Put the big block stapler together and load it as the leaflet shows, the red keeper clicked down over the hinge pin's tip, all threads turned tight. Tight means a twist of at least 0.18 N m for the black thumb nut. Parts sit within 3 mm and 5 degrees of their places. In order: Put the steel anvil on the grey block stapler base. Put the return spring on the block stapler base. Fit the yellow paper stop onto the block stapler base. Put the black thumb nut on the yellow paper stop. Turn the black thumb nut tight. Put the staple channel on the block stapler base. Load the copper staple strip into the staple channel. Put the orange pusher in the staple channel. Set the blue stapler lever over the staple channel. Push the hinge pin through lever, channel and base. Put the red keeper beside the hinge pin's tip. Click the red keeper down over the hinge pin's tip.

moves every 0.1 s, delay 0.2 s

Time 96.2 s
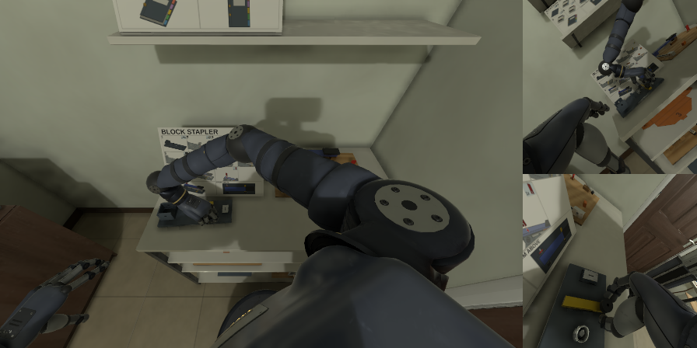C549 R446655330500600500596500471029t515525624i524570625m507569625r490540566l479539560e489570336 L395628267507591542485542411096t515512623i521394624m504394625r487393622l472396602e380551160 E459549

R500500500500501500500t500504500i500497500m500496500
R500500500500502500500i500496500
R500500501500503500500i500496500m500496500
Rt500505499
R500500500500502501500t501512497i499495499m500495498r500500497l501501498
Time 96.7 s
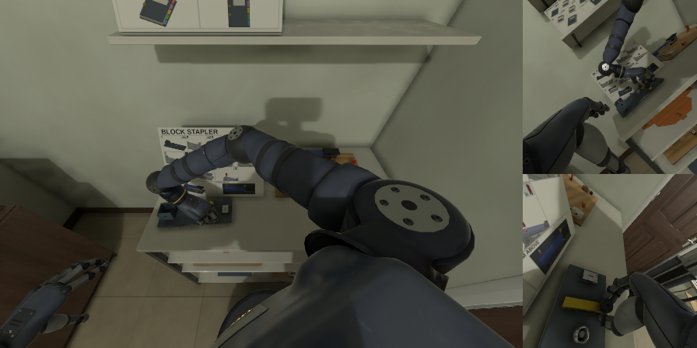C549 R446655330501600500595499469023t515528624i524566625m506566625r490540566l479539560e488570336 L395628267507591542485542411096t515512623i521394624m504394625r487393622l472396602e380551160 E459549

R500500500500506501500
R500499500500524500500t501509498r500500497l501500497
R500499500500542500500t501507498r500500497l500500497
R501500500500551500500t501506498i500497499m499497499r500500497e526505516
R501500500500553500500t500505499i500498500m499498500r500500497l500500498
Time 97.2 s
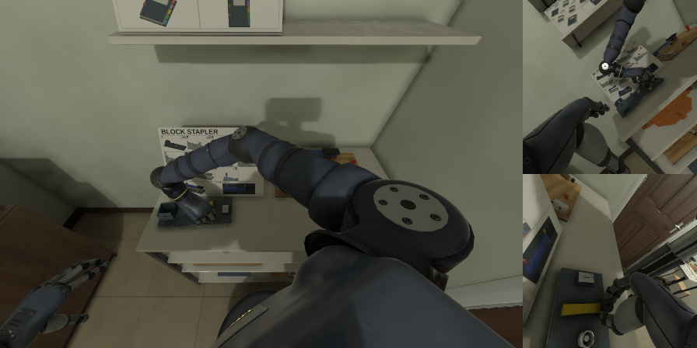C549 R446655330500600500584500446019t515530624i524565625m507564625r490540563l479539557e490572337 L395628267507591542485542411096t515512623i521394624m504394625r487393622l472396602e380551160 E459549

R500499500500553500500r500501497l500501498e539502520
R500499500500553500500t501505499
R500500500500554501500t501504499i499499499m500499499e549499519
R500500500500554501500t501503499r500501501e549494517
R501500500500553501500t500502500l500500501
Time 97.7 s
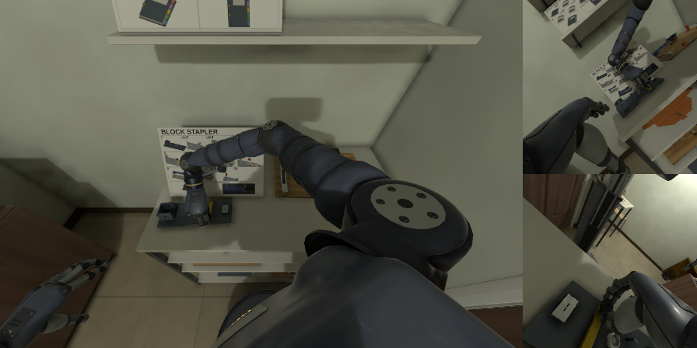C549 R446655330501600501502501400020t515530624i524565626m506564625r490541559l479540554e508574346 L395628267507591542485542411096t515512623i521394624m504394625r487393622l472396602e380551159 E459549

R500499500500551501500t501503499i500499500m500499500r500500502l500500502e541488510
R500499499499543501500t501507499i500497500m500498500l500500501
R500500500499535501500t502508498r499500499l500500499e513481505
R500500500500530500500t502506499r499501498
R499500499500524500500t502504500i499499500
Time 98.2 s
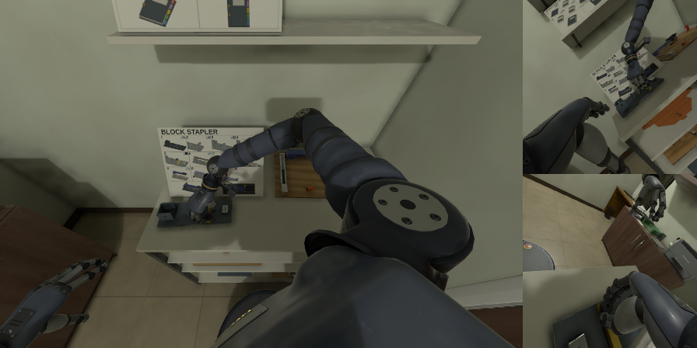C549 R446655330500600500424500436019t514529624i524565625m506563625r490541561l478540555e530569353 L395628267507591542485542411096t515512623i521394624m504394625r487393622l472396602e379551159 E459549

R499500499500513500500t502503500m501500500r500500501l501500500
R499500500500504500500t503503499m500501500l501500501
R500500500t503503499i500500499r500499502l501499502
Rt502502499r500499502
Rt501501500i501500500r500500501l500500501
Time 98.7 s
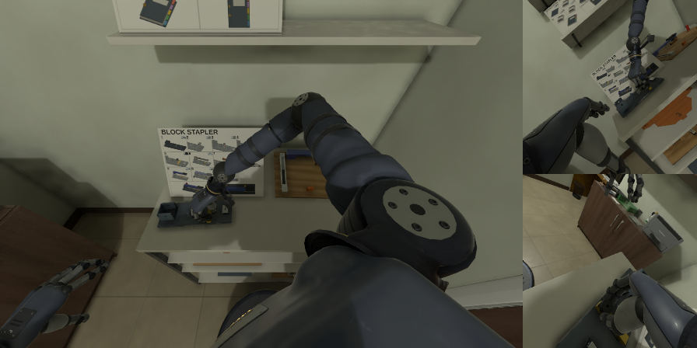C549 R446655330500600500409500459020t514529625i523565626m506563625r490542560l479540554e529559354 L395628267507591542485542411096t515512623i521394624m504394625r487393622l472396602e379551160 E459549

R499500499500499500500t499500500i500499500r500501499l500501499
R500500499500498500500t499499500i500501500m500501500
R500500500500498500500t500498500i499503500m500503500r500500499
R500500500500493500500t500496500i499504500m500504500
R499500500500480500500e509529497
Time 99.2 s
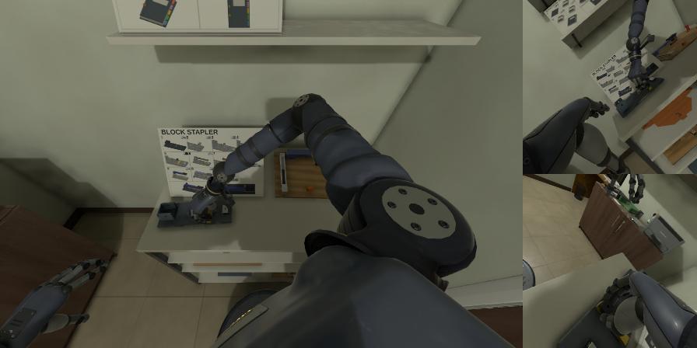C549 R446655330500600500409500458023t513527624i524566625m506564625r490542560l478541555e529560354 L395628267507591542485542411096t515512623i521394624m504394625r487393622l472396602e380551160 E459549

R500501501500470500500t501498500i500502500r500500501l500499501e506538494
R501500501500464500500i501501500m500501500r500499503l500499503
R500500500500456500500r500498503l501498503
R499500499500449500500t501500500r500499503l501499503
R499500499500446500500r500500502e452506488
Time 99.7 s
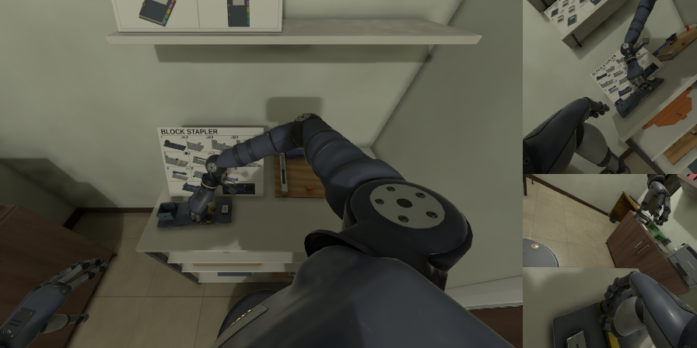C549 R446655330500600500439500421030t514524624i523570625m506568625r490541562l478539556e530572352 L395628266507591542485542411096t515512623i521394624m504394625r487393622l472396602e379551159 E459549

R499500499500446500500r500500502
R499499500500446500500r500500502l500501501
R500500499501446499500e452497480
R500500500501446499500l500500501
R500500501501446499500e464492481
